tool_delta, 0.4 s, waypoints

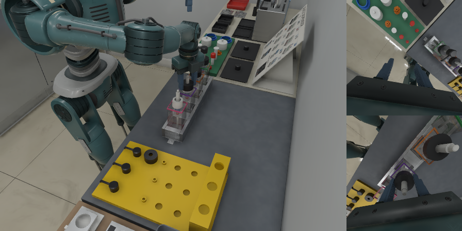R 52 578 799, 0 100 0, 85 0 52, 46. L 67 423 1173, 1 100 0, 9 0 -100, 56. Base. Camera 740, 0 68 73, 100 0 0

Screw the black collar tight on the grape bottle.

R500500500501500543515 L500500500
